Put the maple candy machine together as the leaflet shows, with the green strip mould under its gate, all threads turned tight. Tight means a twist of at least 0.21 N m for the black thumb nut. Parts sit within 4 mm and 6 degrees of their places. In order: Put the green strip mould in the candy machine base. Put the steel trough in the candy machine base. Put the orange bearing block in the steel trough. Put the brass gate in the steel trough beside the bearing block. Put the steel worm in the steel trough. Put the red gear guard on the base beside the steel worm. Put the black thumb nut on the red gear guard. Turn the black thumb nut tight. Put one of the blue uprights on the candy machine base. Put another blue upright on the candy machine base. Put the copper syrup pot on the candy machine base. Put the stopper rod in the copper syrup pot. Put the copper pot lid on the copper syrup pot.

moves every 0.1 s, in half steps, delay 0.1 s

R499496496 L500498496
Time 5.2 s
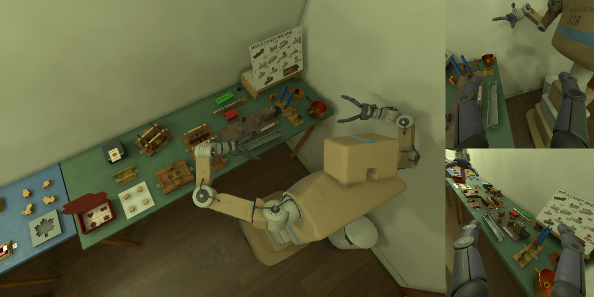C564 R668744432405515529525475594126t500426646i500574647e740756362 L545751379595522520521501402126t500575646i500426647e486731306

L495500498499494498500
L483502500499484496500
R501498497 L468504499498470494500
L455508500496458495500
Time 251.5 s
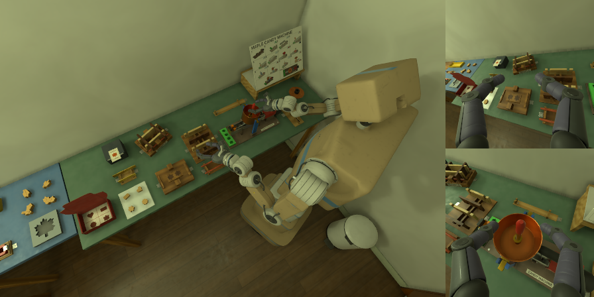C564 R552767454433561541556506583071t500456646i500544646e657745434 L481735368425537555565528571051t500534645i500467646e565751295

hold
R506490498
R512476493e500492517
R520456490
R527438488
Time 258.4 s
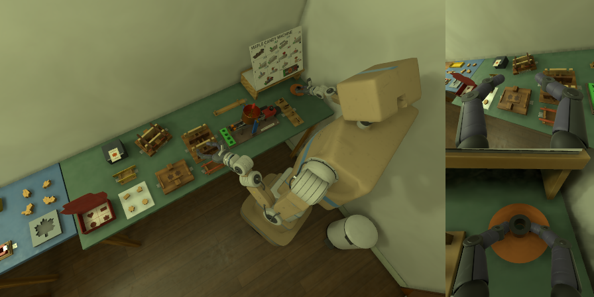C564 R648815531466564569590500544028t500477645i500522646e690742437 L482735368425537555565528571051t500534645i500467646e565751295

hold
R486484486500498500500
R471470473500496500500e518502485
R452452456501492502500
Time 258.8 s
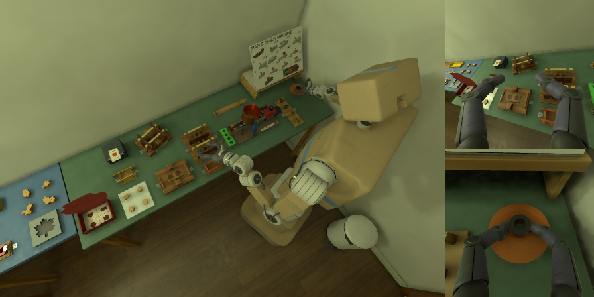C564 R646814531466564569589500545028t500477645i500522646e691743436 L482735368425537555565528571051t500534645i500467646e565751295

R435438445503488501500
R422430435503486501500
R419430432501486502500
R425434436501488502500
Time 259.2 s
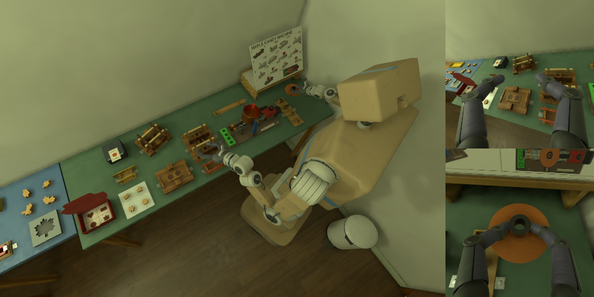C564 R634803520461564566586500551028t500477645i500522646e696744430 L482735368425537555565528571051t500534645i500467646e565751295

R431440442501488504500e500504487
R435442445501488504500e497504493
R431440441501488502500e489506493
R424434434501488502500e480510493
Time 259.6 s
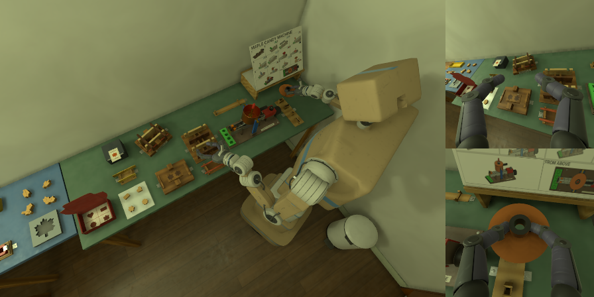C564 R618791508454563563581501558028t500477645i500522646e696745426 L481735368425537555565528571051t500534645i500467646e565751295

R419428432501488504500
R416424429501486504500
R418424428501486504500
R418424428500486504500e450510508
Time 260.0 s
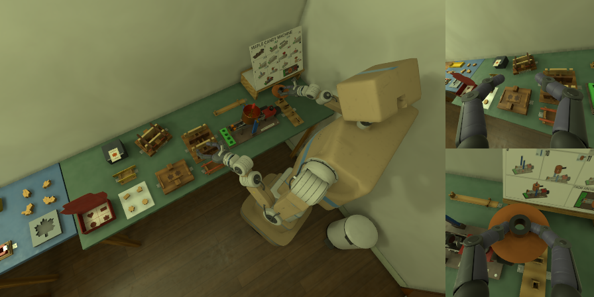C564 R599775492447562559575502566028t500477645i500522646e690748424 L481735368425537555565528571051t500534645i500467646e565751295

R418424430499486503500e446504520
R418424428499486503500
R415424427500486504500
R417430426499486503500
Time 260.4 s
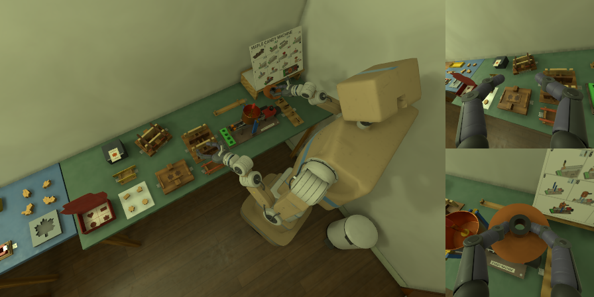C564 R581759478441561553568504573028t500477645i500522646e679748428 L481735368425537555565528571051t500534645i500467646e565751295

R416432425499484503500
R416440423497482503500
R419454426497482503500
R432476434496484501500
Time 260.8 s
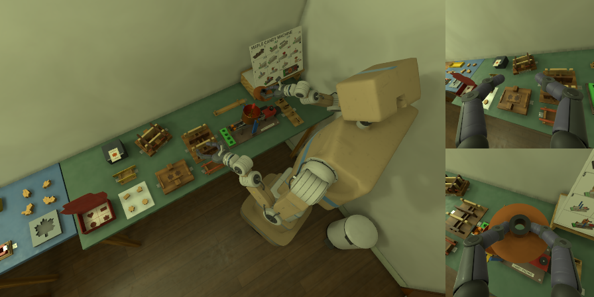C564 R566748465435560546561505579028t500477645i500522646e663743441 L481735368425537555565528571051t500534645i500467646e565751295

R451500450498486501500
R474524471499490503500
R493536488
R503530497
